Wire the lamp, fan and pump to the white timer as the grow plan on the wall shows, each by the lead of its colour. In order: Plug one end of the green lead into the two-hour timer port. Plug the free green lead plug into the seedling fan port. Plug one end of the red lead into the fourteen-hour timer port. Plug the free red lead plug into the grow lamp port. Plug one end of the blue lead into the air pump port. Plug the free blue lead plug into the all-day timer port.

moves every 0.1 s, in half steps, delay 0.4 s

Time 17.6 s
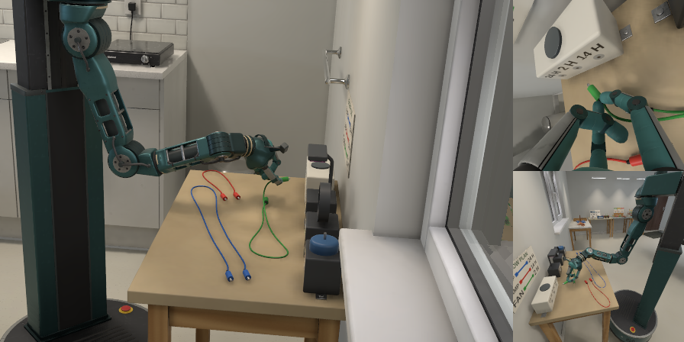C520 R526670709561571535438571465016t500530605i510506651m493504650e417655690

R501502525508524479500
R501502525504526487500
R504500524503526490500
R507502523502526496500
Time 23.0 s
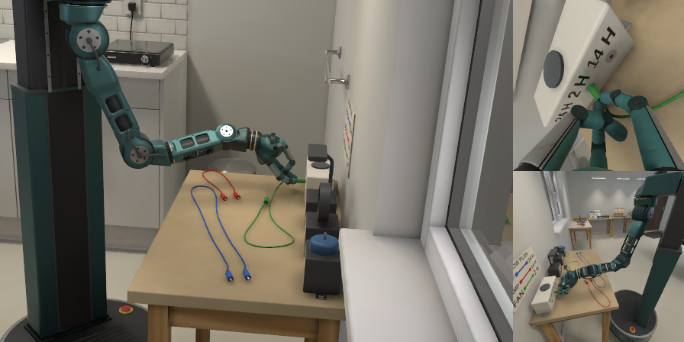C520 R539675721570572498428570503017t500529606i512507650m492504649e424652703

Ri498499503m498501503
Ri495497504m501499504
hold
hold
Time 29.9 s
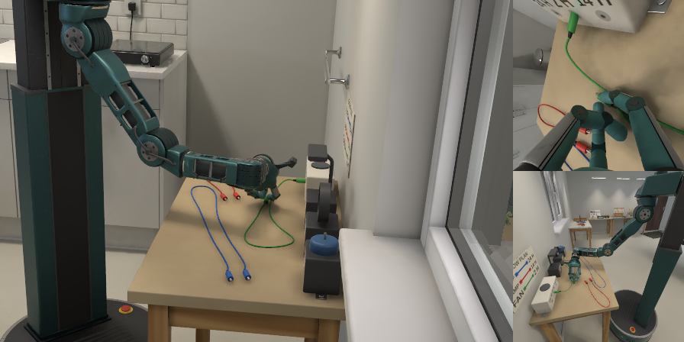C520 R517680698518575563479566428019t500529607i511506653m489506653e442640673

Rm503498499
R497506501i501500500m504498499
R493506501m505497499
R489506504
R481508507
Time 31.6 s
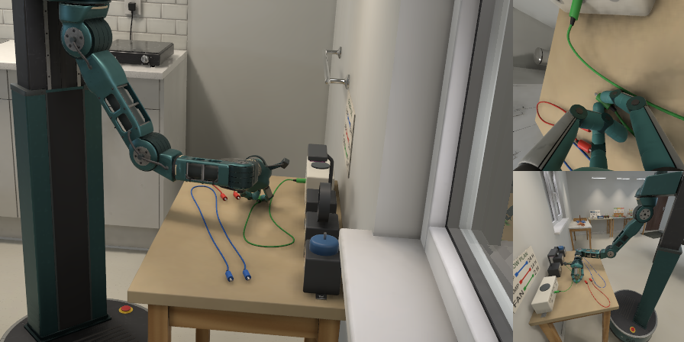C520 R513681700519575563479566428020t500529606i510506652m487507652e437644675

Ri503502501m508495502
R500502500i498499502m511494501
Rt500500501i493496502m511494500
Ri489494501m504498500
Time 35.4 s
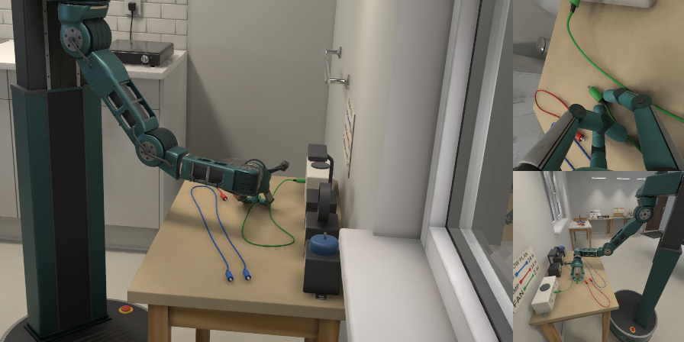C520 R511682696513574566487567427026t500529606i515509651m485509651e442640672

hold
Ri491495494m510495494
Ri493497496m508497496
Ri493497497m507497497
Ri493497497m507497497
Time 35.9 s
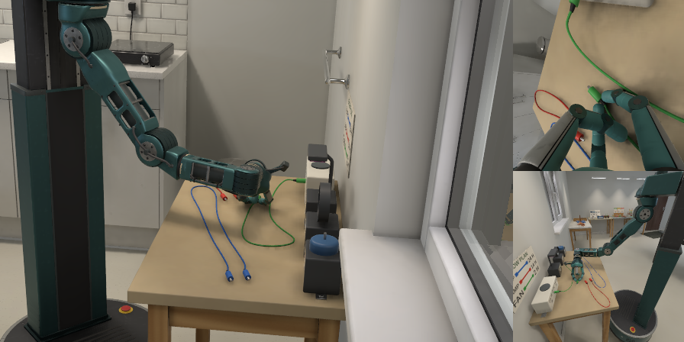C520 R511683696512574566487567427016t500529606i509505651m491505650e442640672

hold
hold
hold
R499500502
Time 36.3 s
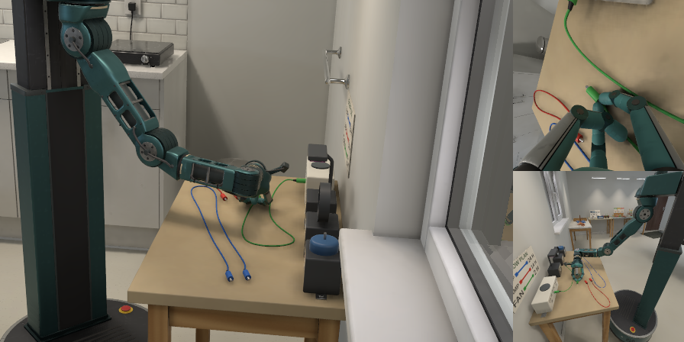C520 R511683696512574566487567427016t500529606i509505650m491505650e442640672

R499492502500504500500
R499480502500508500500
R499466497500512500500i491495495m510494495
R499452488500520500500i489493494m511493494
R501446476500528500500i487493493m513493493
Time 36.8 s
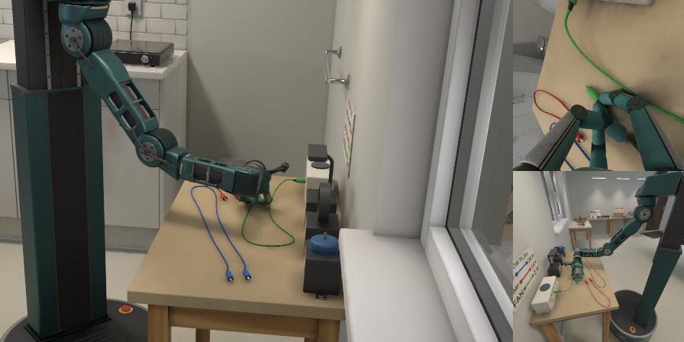C520 R511682696513574566486567427017t500529606i509505651m491505650e441641672

R499458460502532501500
R502474445502536501500t500500499
R503488435500538500500
R503496430501536498500
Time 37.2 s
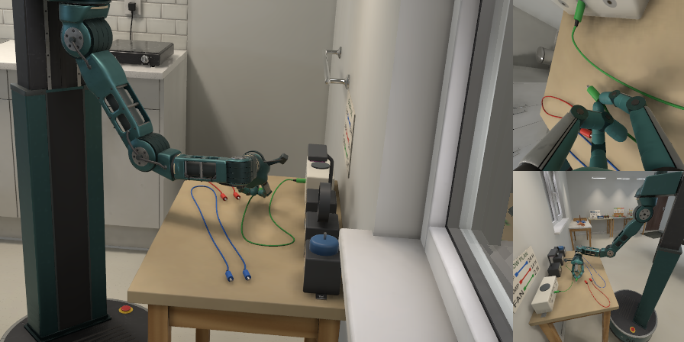C520 R511672693524575562473567430016t500529606i509505651m491505651e435645674

R503500430500536500500
R505500429500536500500
R505500429500536500500
R505500429498538499500
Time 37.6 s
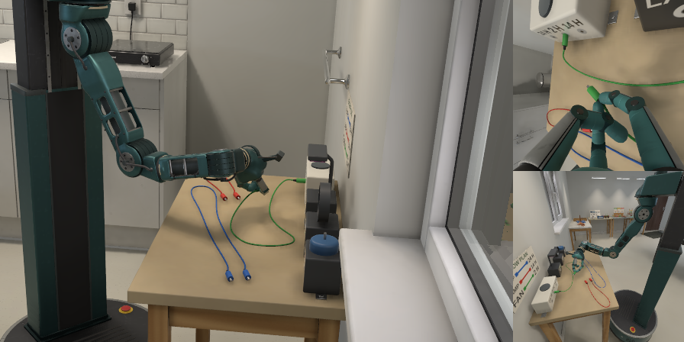C520 R512670680538574555458567439016t500529605i509505651m492505651e427649672

R503498428498538499500
R503498430500536500500
R504498431500536500500
R505500429500538500500
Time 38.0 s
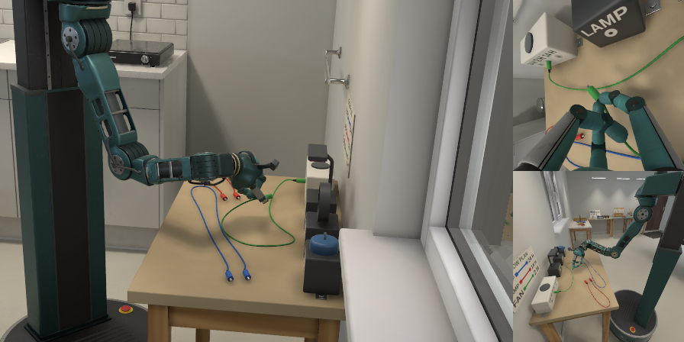C520 R514669665552574543443567453016t500529605i509505651m492505651e422650671

R505500429500538500500
R504500431498536499500
R506500432498536499500
R506500432500536500500
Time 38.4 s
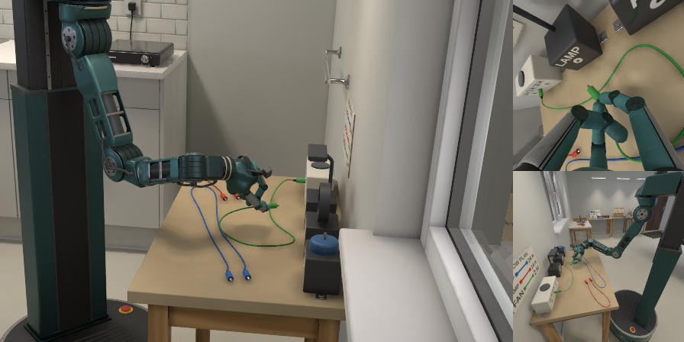C520 R515669649561574528432567470016t500529605i509505651m492505651e419651671

R511504436500536500500
R518512444498536499500
R524520460497530501500
R526522475499524502500
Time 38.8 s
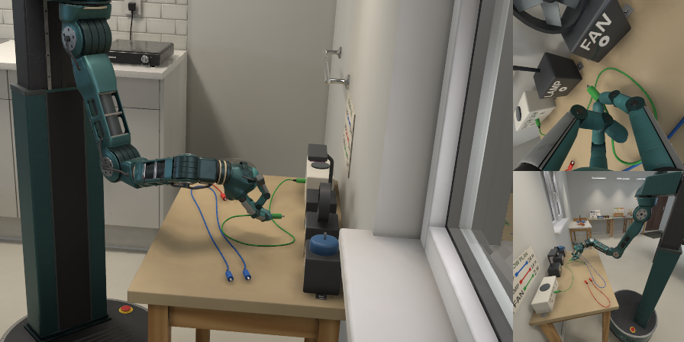C520 R517669632567574508426567492016t500529605i509505651m492505651e418651670

R523520489500516500500
R518516495500510500500
R509510500
hold
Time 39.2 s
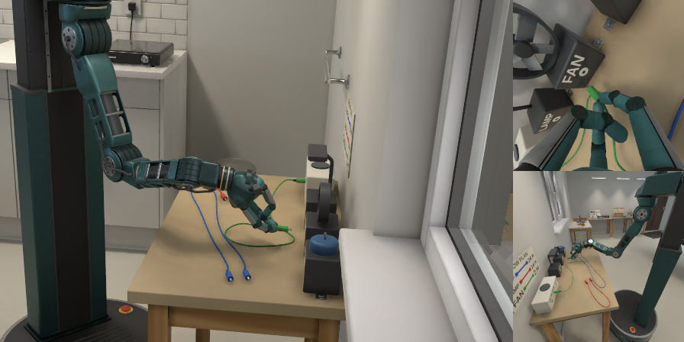C520 R522673624567574494426567507016t500529605i509505651m492505651e420651670

hold
hold
R504500500499498497500
R510498498498498495500
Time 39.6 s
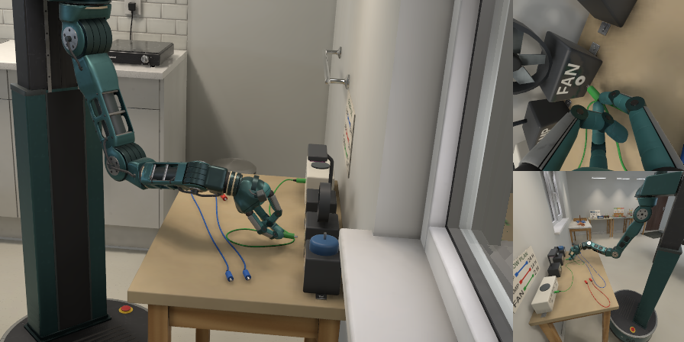C520 R524675623566574492426567509016t500529605i509505651m492505651e421651671

R512498497498498495500
R514498498500496496500
R516500499
R514500498
R513498500
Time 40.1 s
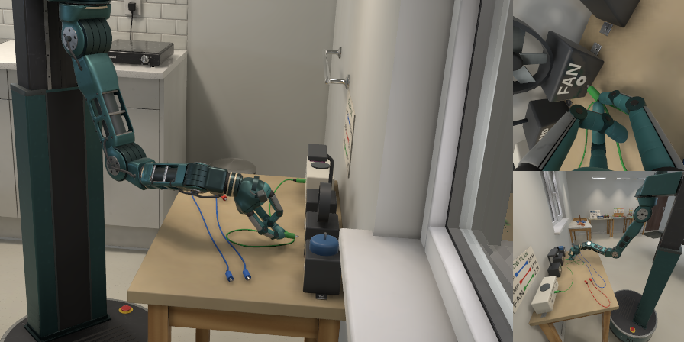C520 R525675623568573492428569508016t500529605i509505651m492505651e422650670

R512498499
R509498500
R506500501
hold
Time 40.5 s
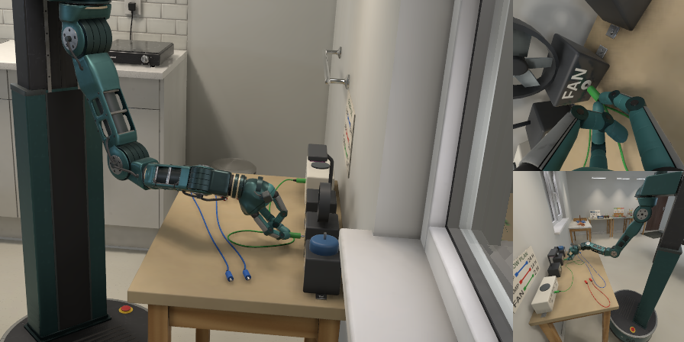C520 R528675623569572494428569507016t500529605i509505651m491505651e424649669

hold
R509500500
R513498500
R518496500
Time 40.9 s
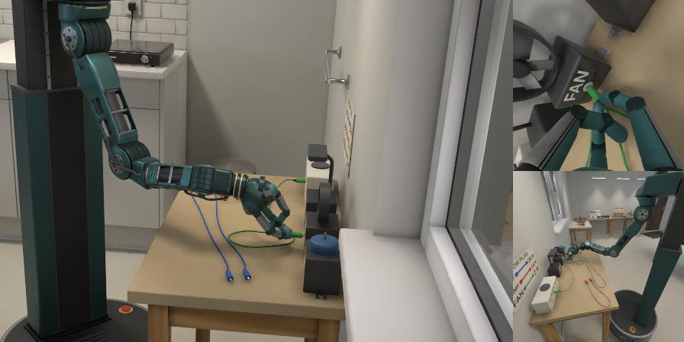C520 R529675623569572494428569507016t500529605i509505651m491505651e425649668

R518496500
R518498500
R518498500
R518496500499500497500t500500501
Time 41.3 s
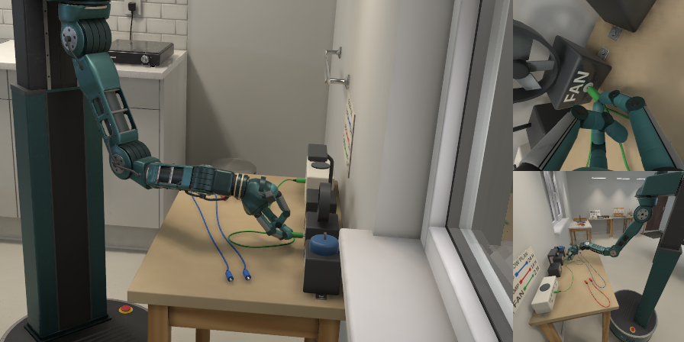C520 R530674623569572494428569507016t500529605i509505651m491505651e426648668

R516496499
R509498500
R502500501
R497502501
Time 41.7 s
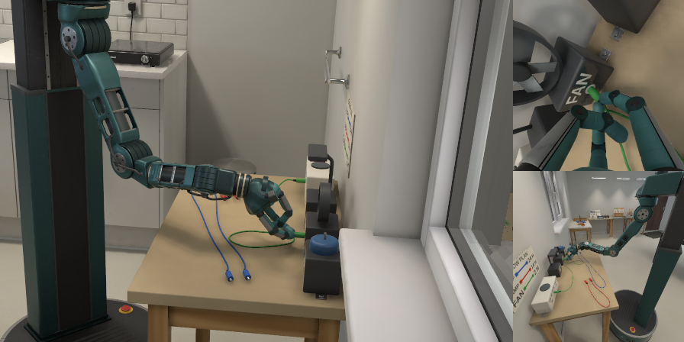C520 R531674623569572494428569507016t500529605i509505651m491505651e427648668

R495502502
hold
hold
hold
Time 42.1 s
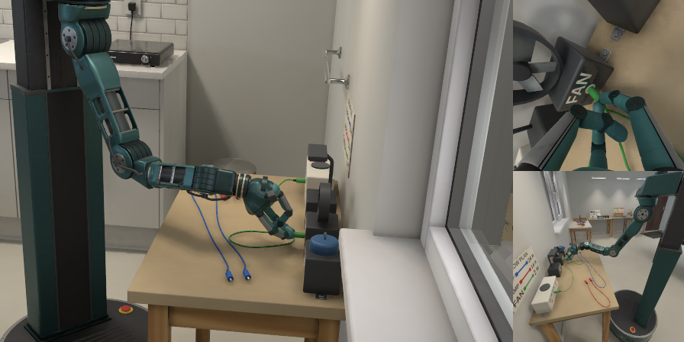C520 R530674623569572494429570507016t500529606i509505651m491505651e426648668

Ri511506499m489506499
hold
Ri511506499m489506499
Ri509505500m491505500
Ri502501502m498501502
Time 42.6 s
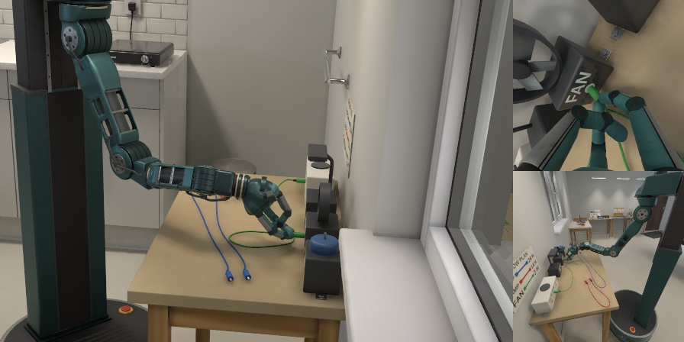C520 R530675623570571494429570506016t500529606i509505651m492505651e425648668

Ri498499502m501499502
Rm503498502
Ri497498501
Rm501499501
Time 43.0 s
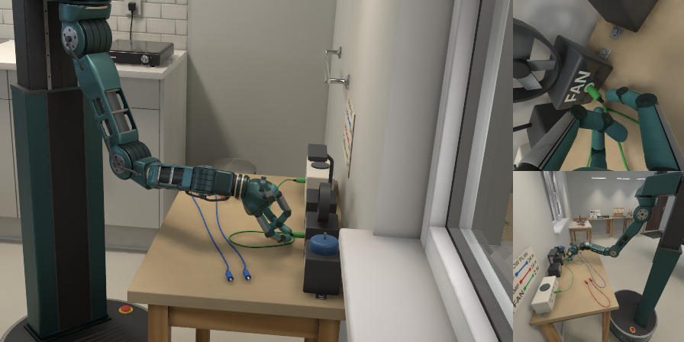C520 R530675623570572494429570507033t500529606i520512650m480511649e425648668

hold
hold
R496490500
R491478500
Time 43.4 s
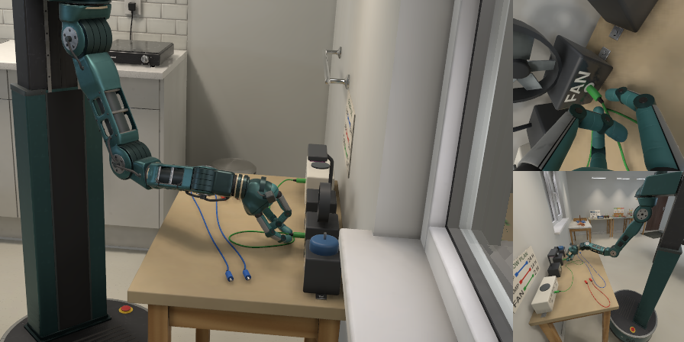C520 R530675623570572494429570507030t500529606i518510652m482510652e425648668

R483462503
R473446505
R455430505
R442420505
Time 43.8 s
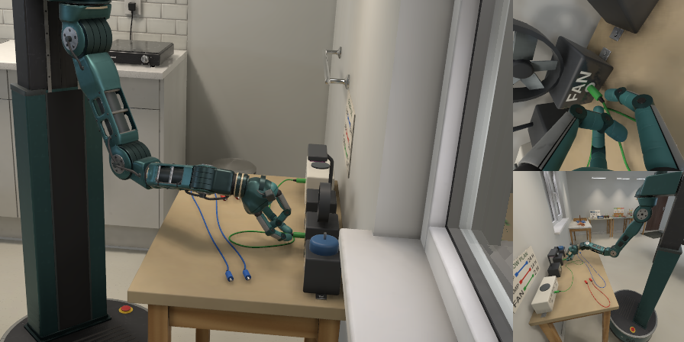C520 R529672623570571493429570506029t500529606i517510652m482510652e424649669

R435418506
R433420505
R441430507
R453444506
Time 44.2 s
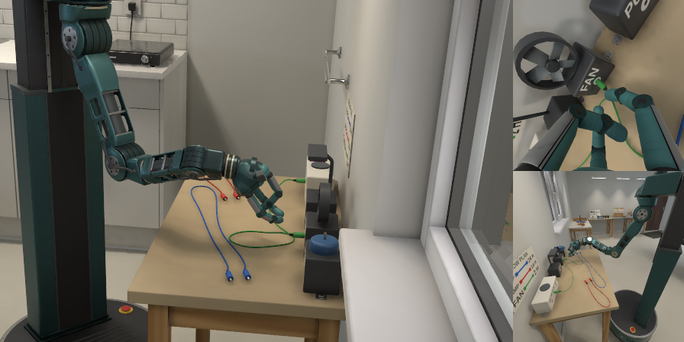C520 R520658624570571493429570506029t500529606i517510652m482510652e420651670

R467460504
R479474501
R491486500
hold
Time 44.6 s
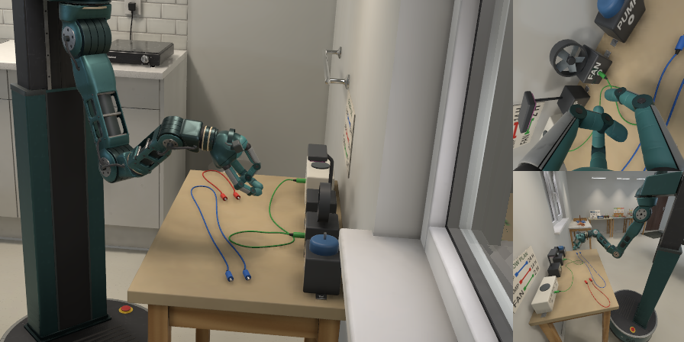C520 R506642625570571493429570507029t500529606i517510652m482510652e417652669

hold
hold
hold
R500502500499500502500
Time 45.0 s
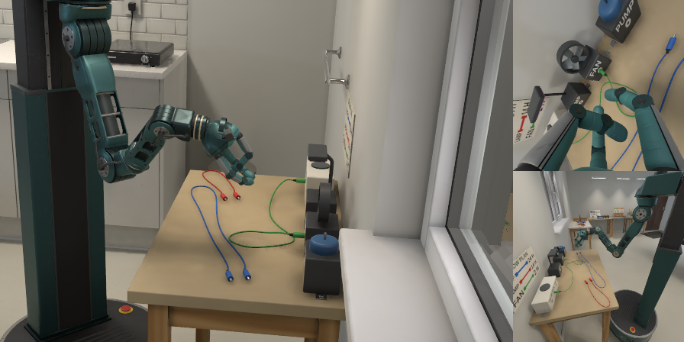C520 R505640625570571493429570507029t500529606i517510652m482510652e416651668

R501504498496500503500
R503508499491498505500
R504512500486496506500
R507516499480496510500
R507520499474496512500
R507522499471494515500
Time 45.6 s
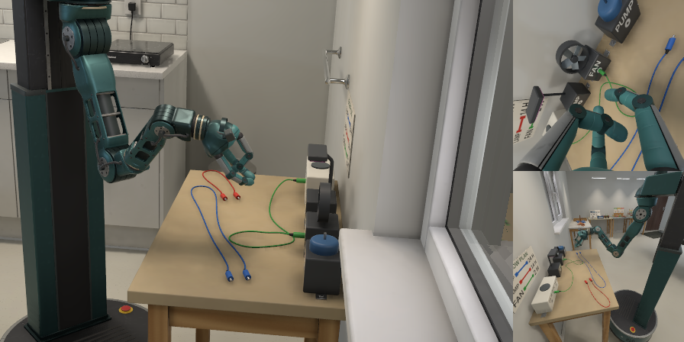C520 R505640625569572492428569505029t500529606i517510652m482510652e417651668

R508522497466492519500
R510522498461490521500
R512522499456488521500
R513522502451486523500
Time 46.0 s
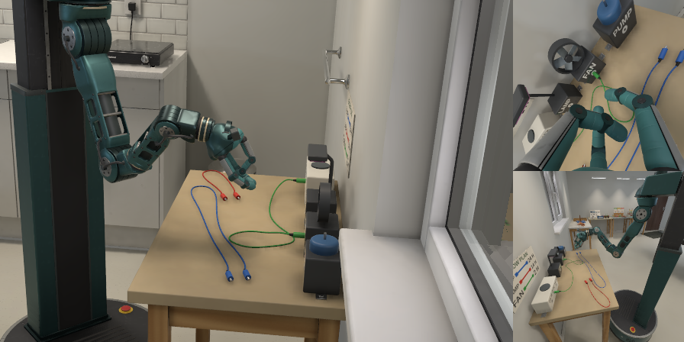C520 R506645624562576480422562489029t500529606i517510652m482510652e418652670

R514518502448482526500
R515514505445478527500
R518508509440476529500
R522506515437472530500
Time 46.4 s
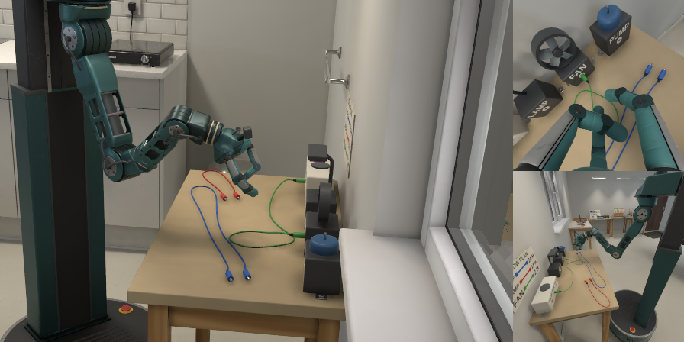C520 R508649624554576464416545469029t500529606i517510652m482510652e420652673

R525502521433468532500
R529496527433464534500
R534492536430462535500
R536490546430458535500
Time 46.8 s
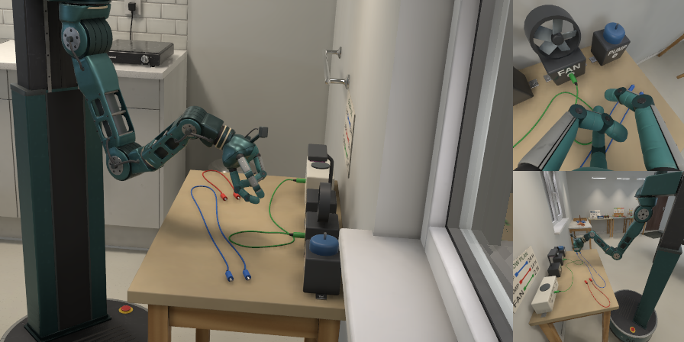C520 R512652625548563438420502440029t500529606i517510652m482510652e422652677

R537492558428454539500
R539492567427450540500
R540496579427448540500
R539500590427446540500
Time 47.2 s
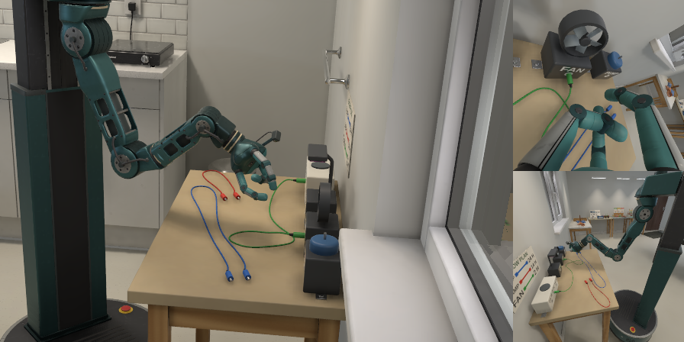C520 R518650631552542426440456433029t500529606i517510652m482510652e424652682

R535504597426444542500
R528512602427442545500
R521520608428442548500
R512526608430444548500
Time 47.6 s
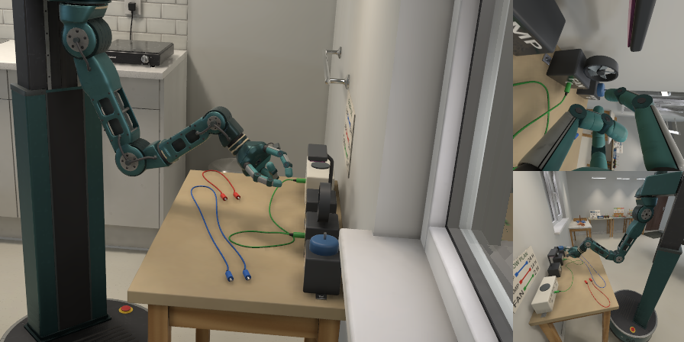C520 R527648647571520432482412455029t500529606i517510652m482510652e425652689

R503532608432444549500
R492536605432444549500
R482540598434446550500
R473542589435450551500
